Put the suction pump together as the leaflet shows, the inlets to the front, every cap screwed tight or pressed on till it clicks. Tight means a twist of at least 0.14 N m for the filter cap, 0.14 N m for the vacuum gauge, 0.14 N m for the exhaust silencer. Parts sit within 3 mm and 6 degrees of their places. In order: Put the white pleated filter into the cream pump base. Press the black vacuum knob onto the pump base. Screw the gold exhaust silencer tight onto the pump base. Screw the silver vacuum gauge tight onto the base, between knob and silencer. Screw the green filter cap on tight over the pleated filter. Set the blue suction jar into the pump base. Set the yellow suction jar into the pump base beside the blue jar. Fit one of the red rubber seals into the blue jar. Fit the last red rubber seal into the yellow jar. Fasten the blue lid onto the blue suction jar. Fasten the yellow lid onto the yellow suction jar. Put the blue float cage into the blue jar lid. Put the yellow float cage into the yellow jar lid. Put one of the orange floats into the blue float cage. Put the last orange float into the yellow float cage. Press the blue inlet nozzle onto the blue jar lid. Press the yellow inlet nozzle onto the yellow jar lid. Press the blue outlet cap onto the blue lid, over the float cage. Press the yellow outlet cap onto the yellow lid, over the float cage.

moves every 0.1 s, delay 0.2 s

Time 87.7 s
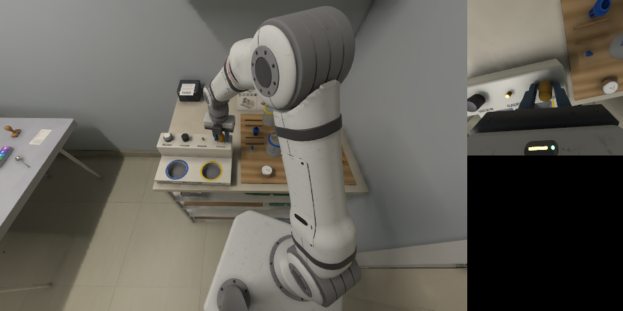C557 R487652366501600500600499493035e521533304 E520557

R500500500500447500500
R500500500499447500500
R500500500499447500500
R500500500500447500500
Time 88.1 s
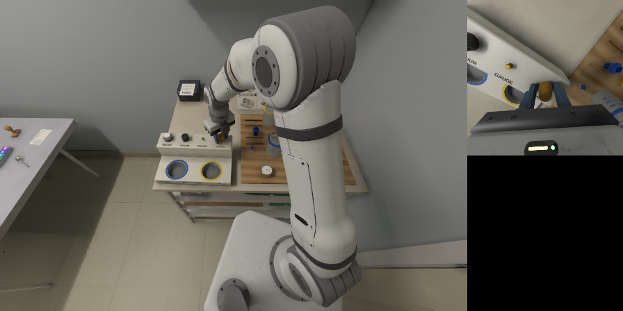C557 R487652366500600500567500574035e521533304 E520557

R500500500500447501500
R500499500500447501500
R500499500500447500500
R500500500500447500500
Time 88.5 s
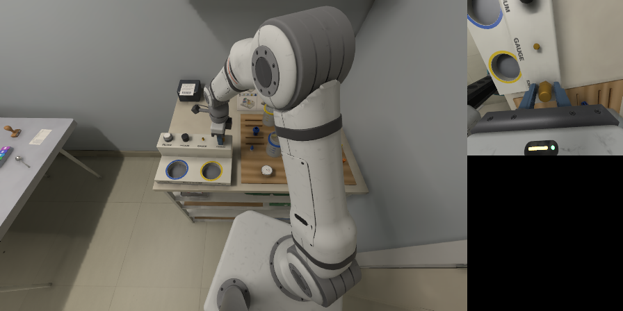C557 R487652366500600500493500600035e521533304 E520557

R500500500500447500500
R501500500500447500500
R500500499500447501500
R500500500499455501500
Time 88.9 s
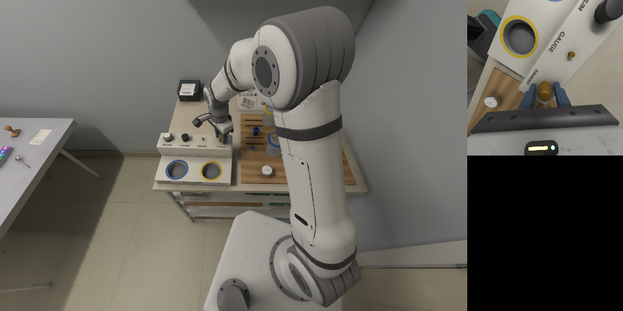C557 R487652366500600500430500571035e521533304 E520557

R500500500500475500500
R500500500
hold
R500499500500501500465
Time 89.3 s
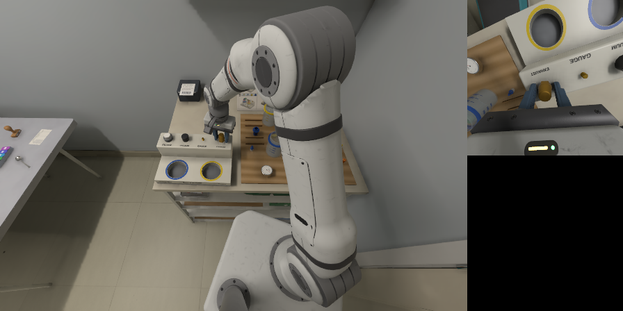C557 R487652366500600500404500527035e521533304 E520557

hold
hold
hold
hold
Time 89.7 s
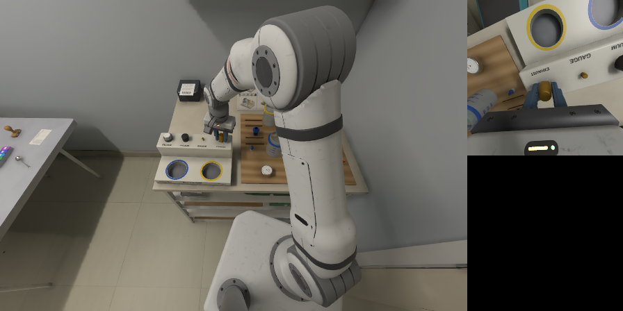C557 R487652366500600500404500527025e521533304 E520557

hold
R500500500500508500500
R500500500500529500500
R500500500500547500500
R500500500500553500500
